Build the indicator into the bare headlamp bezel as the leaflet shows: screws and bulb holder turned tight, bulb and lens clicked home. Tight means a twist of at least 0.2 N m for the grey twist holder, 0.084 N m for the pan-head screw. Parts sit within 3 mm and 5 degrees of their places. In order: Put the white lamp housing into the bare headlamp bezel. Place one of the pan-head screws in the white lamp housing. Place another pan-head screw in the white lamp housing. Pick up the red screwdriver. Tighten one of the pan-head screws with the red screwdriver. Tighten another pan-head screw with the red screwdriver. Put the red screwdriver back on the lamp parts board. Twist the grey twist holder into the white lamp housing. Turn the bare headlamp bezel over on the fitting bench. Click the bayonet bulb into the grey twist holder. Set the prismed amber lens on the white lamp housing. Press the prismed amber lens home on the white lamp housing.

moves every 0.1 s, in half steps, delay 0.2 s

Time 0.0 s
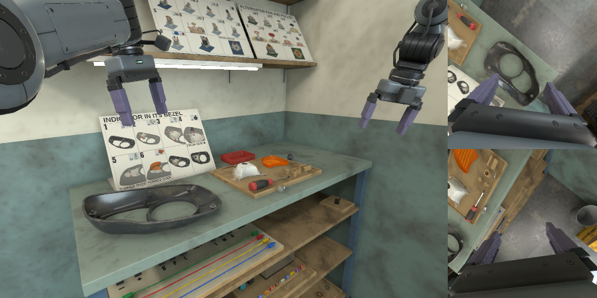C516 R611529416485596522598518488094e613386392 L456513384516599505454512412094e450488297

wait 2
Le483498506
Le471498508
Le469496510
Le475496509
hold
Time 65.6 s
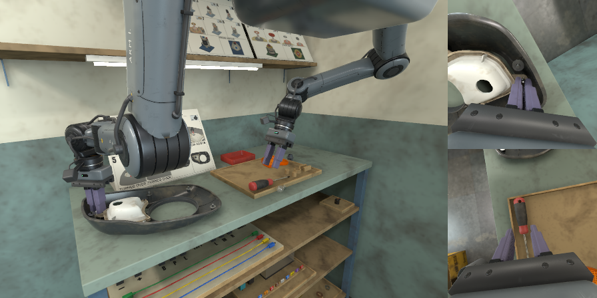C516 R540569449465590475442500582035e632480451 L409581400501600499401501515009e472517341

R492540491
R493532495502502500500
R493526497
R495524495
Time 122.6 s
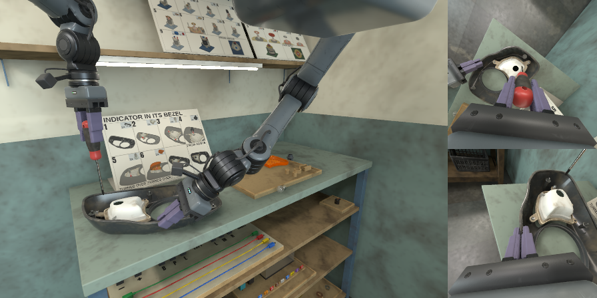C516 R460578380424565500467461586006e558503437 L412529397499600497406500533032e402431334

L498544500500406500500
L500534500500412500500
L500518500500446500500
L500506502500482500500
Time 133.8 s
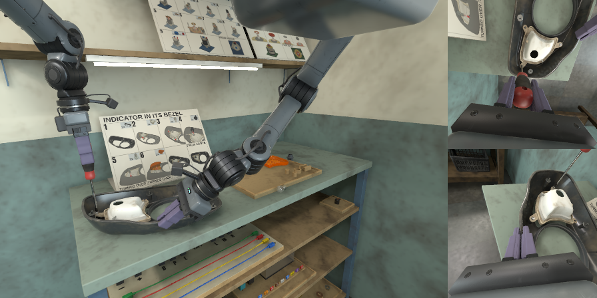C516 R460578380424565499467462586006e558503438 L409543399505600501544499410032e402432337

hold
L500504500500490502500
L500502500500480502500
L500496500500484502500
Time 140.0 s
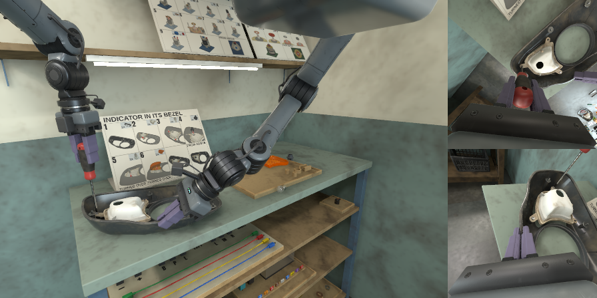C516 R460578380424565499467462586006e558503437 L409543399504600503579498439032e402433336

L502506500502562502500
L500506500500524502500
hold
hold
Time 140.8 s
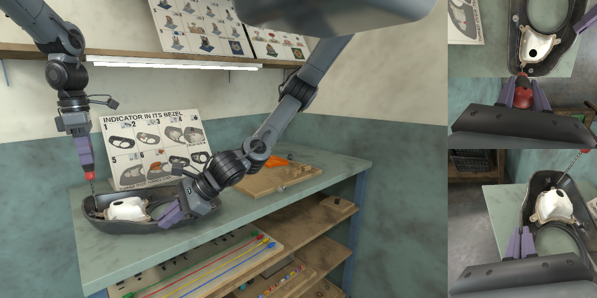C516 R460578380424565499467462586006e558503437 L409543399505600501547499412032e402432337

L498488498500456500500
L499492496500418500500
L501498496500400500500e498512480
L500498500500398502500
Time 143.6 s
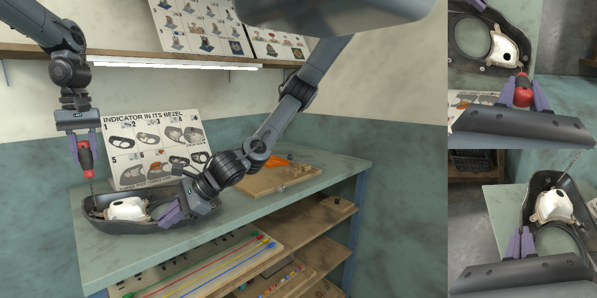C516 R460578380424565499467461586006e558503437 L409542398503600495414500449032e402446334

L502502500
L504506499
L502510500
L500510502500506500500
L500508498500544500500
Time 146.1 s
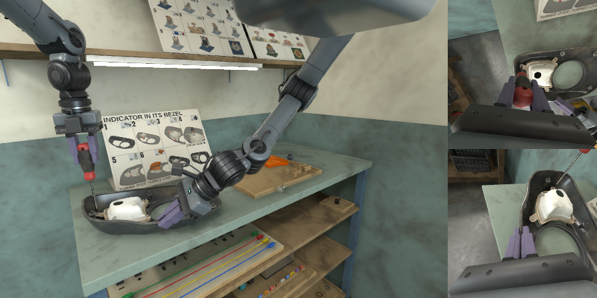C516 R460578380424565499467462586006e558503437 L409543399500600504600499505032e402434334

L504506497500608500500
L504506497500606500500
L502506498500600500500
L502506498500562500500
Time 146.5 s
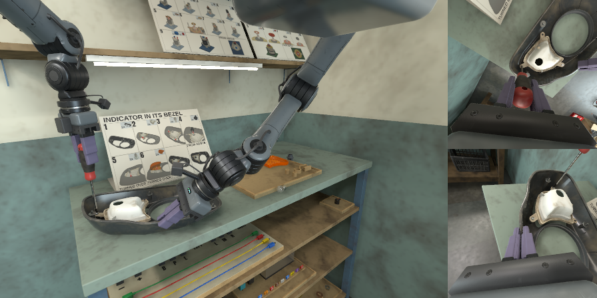C516 R460578380424565499467462586006e558502437 L409543399504600503573499432032e402433336

L502506498500522500500
hold
hold
L500504500500488500500
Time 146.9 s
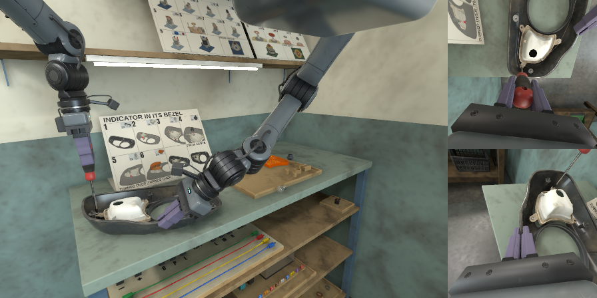C516 R460578380424565499467462586006e558502437 L409543399505600501543499410032e402432337

L500502500500478500500
L500496498
L500490498500488500500
L500488500500454500500
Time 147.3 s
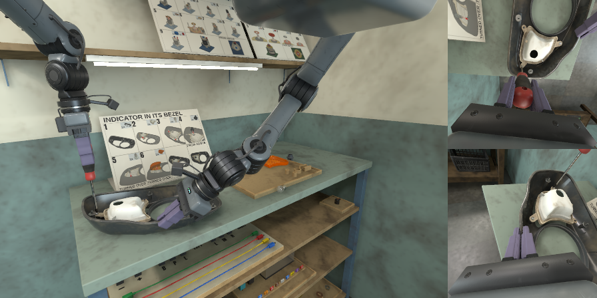C516 R460578380424565499467462586006e558502437 L409543399505600502551499414032e402432336

L498492500500418500500
L498498498500402500500
L498500500500398500500
L498500500500396500500e498510492
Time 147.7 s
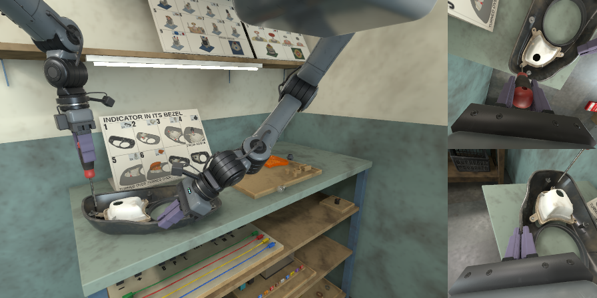C516 R460578380424565499467461586006e558502437 L409541399503600504582499443032e402434333

L498500500500398500500
L498498500500398500500
L500500498498398500500
L498500500498398502500e501510504
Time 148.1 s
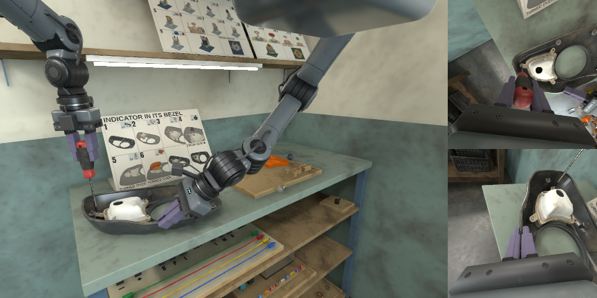C516 R460578380424565499467461586006e558502437 L409541399500600505598499518032e401437331

L498500500500396502500
L500500498500396500500
L499500496500396500500e501510506
L500500500500398500500
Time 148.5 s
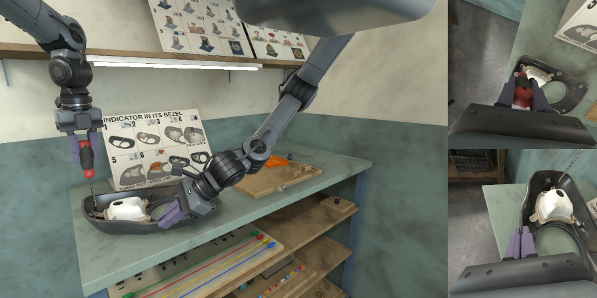C516 R460578380424565499467461586006e558502437 L408541398496600503557500582032e402440331

L500500500500398500500
L500500498498396500500e502510508
L500500498500396500500
L502498500500398500500
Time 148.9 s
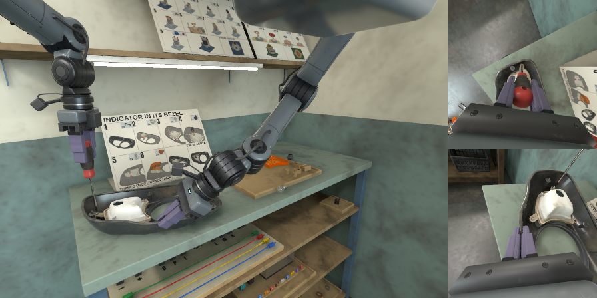C516 R460578380424565499467461586006e558502437 L408541398495600498472500596032e402442333

L502500498500398500500e501506506
L502500500500396500500
L500500500500396500500e500492510
L502500500498398500500
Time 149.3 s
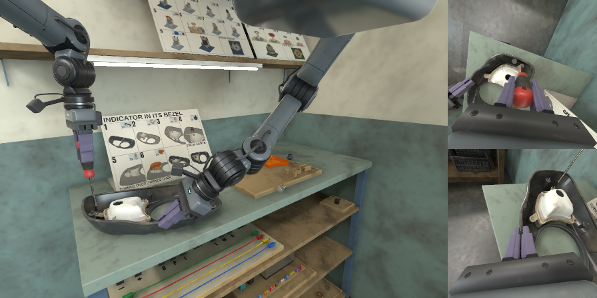C516 R460578380424565499467461586006e558503437 L408541398497600496418500557032e402444334

L502498502500398500500
L502502500500398500500
L500504500500404500500e500502498
L500502502500440500500
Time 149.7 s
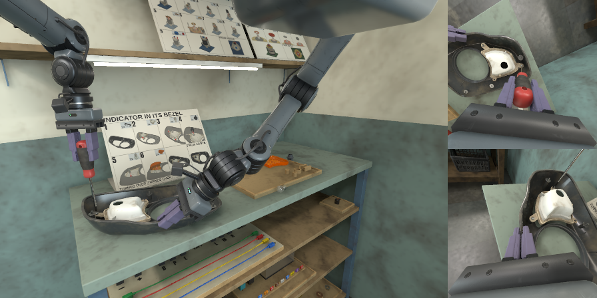C516 R460578380424565499467462586006e558503437 L409541398501600495402500482032e402445334

hold
L500500500500496500500
hold
hold
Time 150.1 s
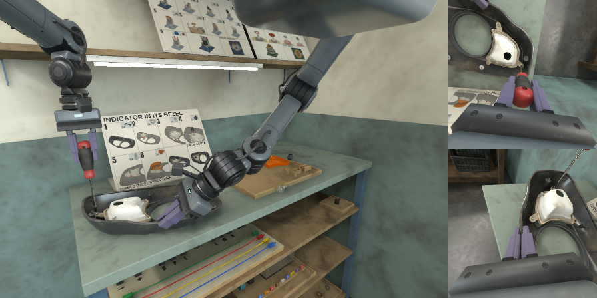C516 R460578380424565499467462586006e558503438 L409542398503600495414500448032e402445334

L502502500
L504506499
L504510499
L502510500500508500500
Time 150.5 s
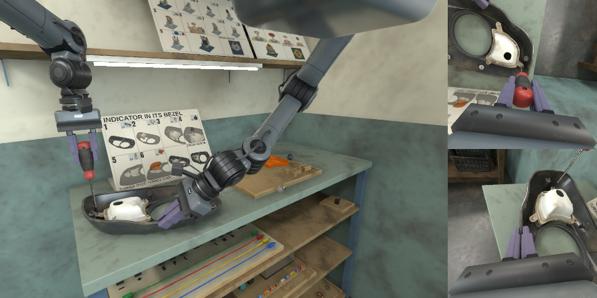C516 R460578380424565499467462586006e558503438 L409542398503600495415500448032e402445334

L500506500500544498500
L498506498500584498500
L500506498500602500500e500486508
L500506498500606500500
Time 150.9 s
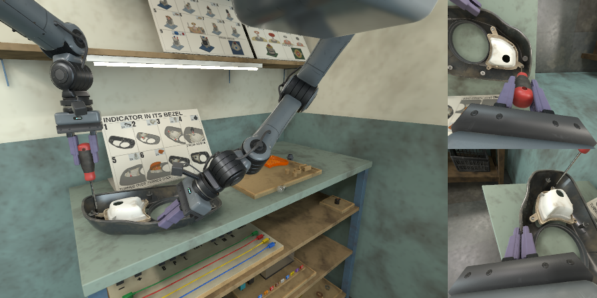C516 R460578380424565499467462586006e558503438 L409543398501600494402500478032e402445335

L498506498500608500500
L498506498500608500500
L498506500500606500500e499482504
L498506500500606500500
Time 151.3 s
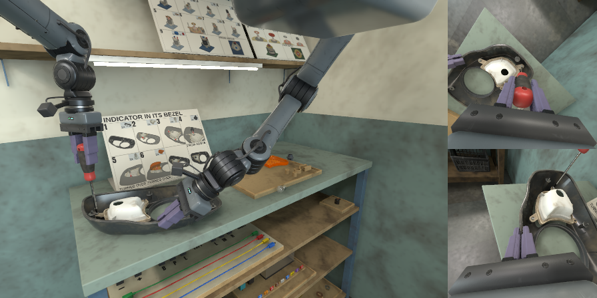C516 R460578380424565499467462586006e558503438 L409543398497600495417500555032e402442336

L498506500500606500500
L500506500502606500500
L500506500500608500500
L500506502500608500500e500482500
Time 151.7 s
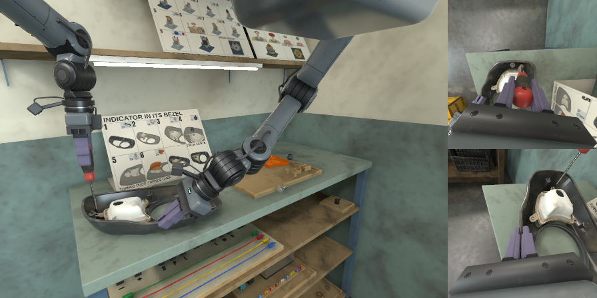C516 R460578380424565499467462586006e558503438 L408543398495600499481500598032e402439335

L500506502500606500500
L500506502500606500500
L502506502500606500500
L502506500502606500500
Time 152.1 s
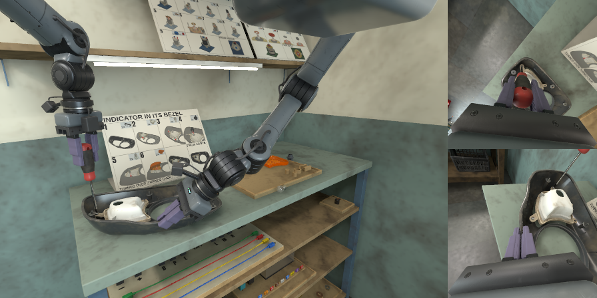C516 R460578380424565499467462586006e558502437 L408543399496600502558500582032e402435335

L502506500502608500500e498500492
L504506499500608500500
L504506499500606500500e500504500
L504506499500606500500
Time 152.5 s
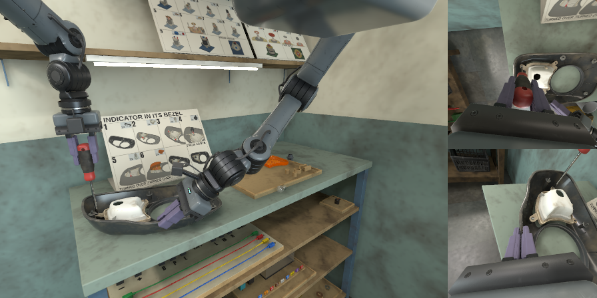C516 R460578380424565499467462586006e558502437 L409543399500600505599500515032e402434334

L504506499502606500500
L504506497502606500500
L502506498500606500500e499502506
L502506498500600500500
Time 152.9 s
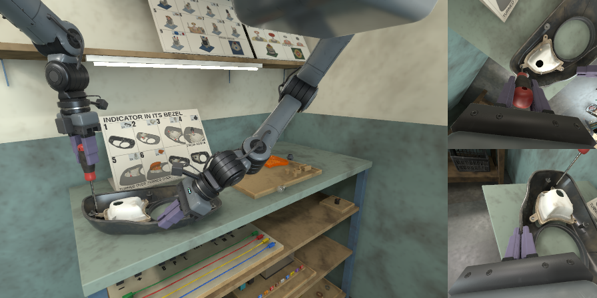C516 R460578380424565499467462586006e558503438 L409543399503600504580500439032e402433335

L502506498500562500500
L502506500500522500500
hold
hold
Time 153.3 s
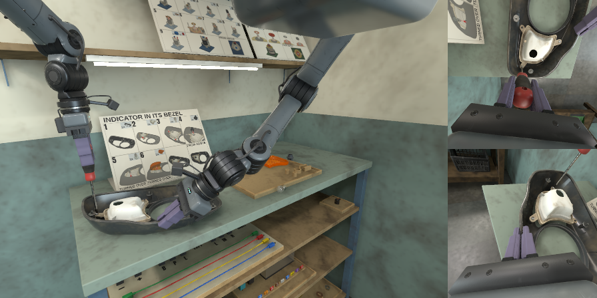C516 R460578380424565499467462586006e558503438 L409543399505600502543499410032e402433336

L500504498502488500500
L500502500500480500500
L500496500500484500500
L500490500500486500500
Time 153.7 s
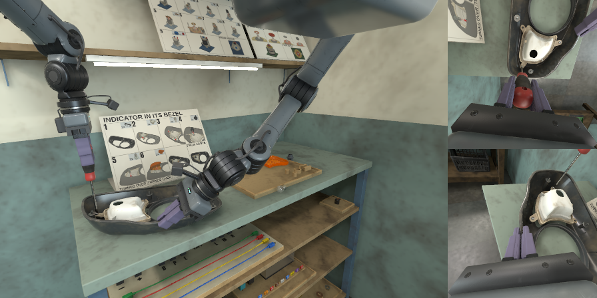C516 R460578380424565499467462586006e558503438 L409543399505600502549499413032e402433336

L498488498500456500500
L498492498500418500500
L498498498500400500500
L498498500500398500500
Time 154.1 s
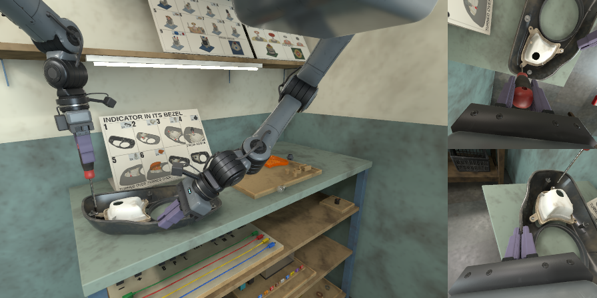C516 R460578380424565499467462586006e558503438 L409542399504600504576499436032e402434333

L498500502500398500500
L498500500500398500500
L498500498500398500500
L498500500500396500500e500506502
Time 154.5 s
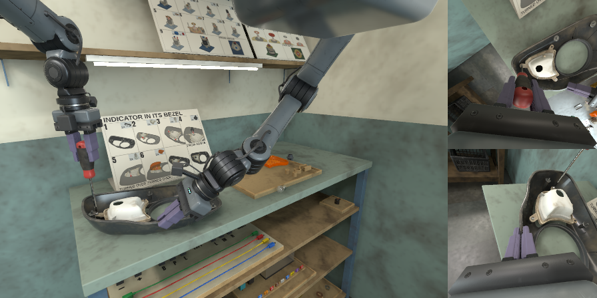C516 R460578380424565499467462586006e558503438 L409542398500600505600499508032e401438330

L498500500498396500500
L498498500498398502500
L500500498500398500500
L500500498500398500500
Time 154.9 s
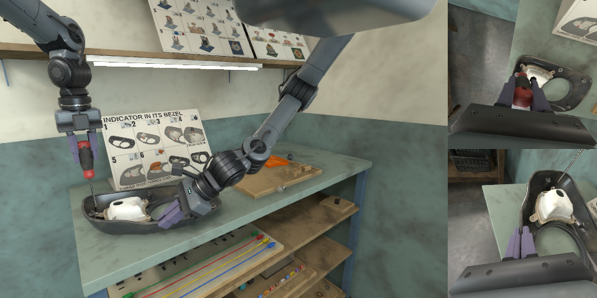C516 R460578380424565499467462586006e558503437 L408541398496600503557500582032e402440331

L500500498498396500500e502510508
L500500500500396500500
L500500500500398500500
L502500498498398500500e502508508
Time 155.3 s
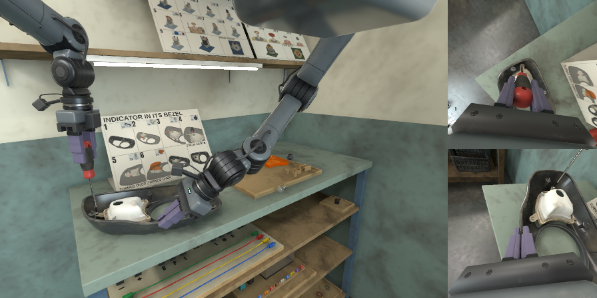C516 R460578380424565499466462586006e558502437 L408542398495600500492500600032e402443332

L502500500498398500500
L500500500500396502500e501504506
L502500498500396500500e500492510
L502498500500398500500
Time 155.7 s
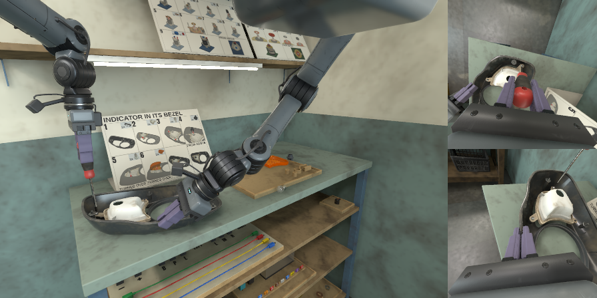C516 R460578380424565499467462586006e558503437 L408542398497600496424500565032e402445334

L500498502500398500500e500502502
L502500500500396500500e500496500
L502502500500396500500
L502504502500404500500e500504498
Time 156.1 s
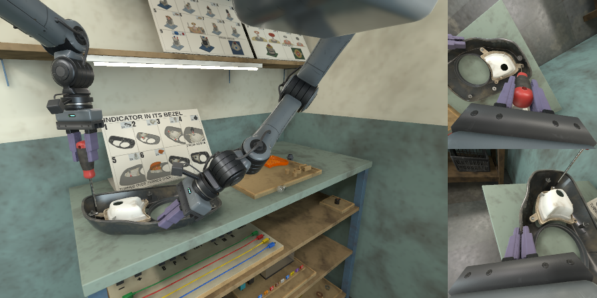C516 R460578380424565499467462586006e558502437 L409542397500600495400500492032e402444335

L502504500500442500500
L500498500500480500500
L500498500
hold
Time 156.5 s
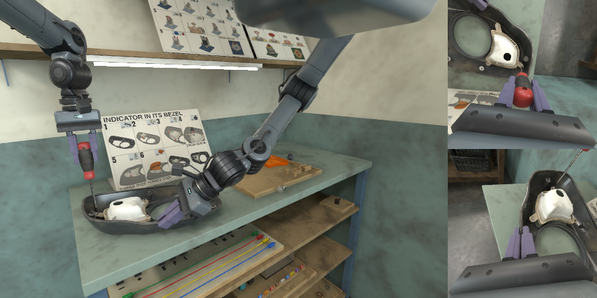C516 R460578380424565499467462586006e558503438 L409542397503600495414500448032e402444334

hold
L500502502
L501506504
L500510502
L500510500500506500500
L498506500500544500500
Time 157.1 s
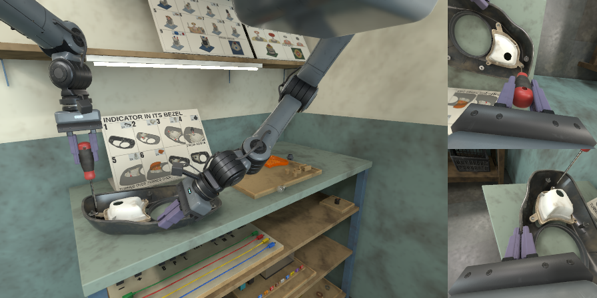C516 R460578380424565499467462586006e558503437 L409543398503600495414500448032e402445335

L498506500500584500500
L498506498500602500500
L498506498502606500500e499486506
L498506498502606500500
